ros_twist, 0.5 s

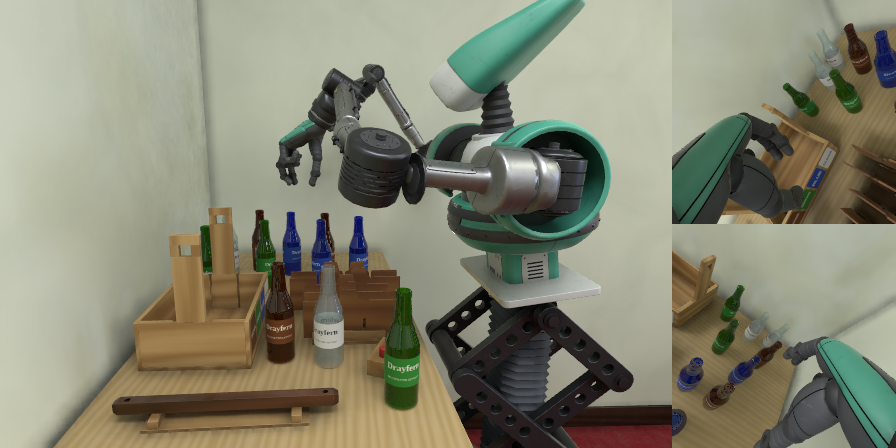R 362 -437 1200, 0 0 -100, 100 0 0, 96, tips 15 -12 123, 23 106 124, 6 106 125, -10 40 66, -21 39 60. L 461 -81 1124, 3 5 -100, -87 49 0, 38, tips 15 -19 124, 24 -70 126, 6 -73 125, -10 -40 66, -21 -39 60. Base. Camera 411 916 1238, -3 -98 -21, -100 3 -1

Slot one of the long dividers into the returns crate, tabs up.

right_twist: {linear: {x: 0.000, y: 0.000, z: 0.000}, angular: {x: 0.00, y: 0.00, z: 0.00}}
right_gripper: {position: 0.096}
right_thumb: {thumb_x: 0.000, thumb_y: 0.000, thumb_z: 0.000}
right_index: {index_x: 0.000, index_y: 0.000, index_z: 0.000}
right_middle: {middle_x: 0.000, middle_y: 0.000, middle_z: 0.000}
right_ring: {ring_x: 0.000, ring_y: 0.000, ring_z: 0.000}
right_little: {little_x: 0.000, little_y: 0.000, little_z: 0.000}
left_twist: {linear: {x: -0.068, y: -0.061, z: -0.121}, angular: {x: 0.06, y: -0.04, z: -0.68}}
left_gripper: {position: 0.018}
left_thumb: {thumb_x: 0.000, thumb_y: -0.015, thumb_z: -0.001}
left_index: {index_x: 0.000, index_y: 0.005, index_z: 0.000}
left_middle: {middle_x: 0.000, middle_y: 0.011, middle_z: 0.000}
left_ring: {ring_x: 0.000, ring_y: 0.000, ring_z: 0.000}
left_little: {little_x: 0.000, little_y: 0.000, little_z: 0.000}
cmd_vel: {linear: {x: 0.000, y: 0.000}, angular: {z: 0.000}}
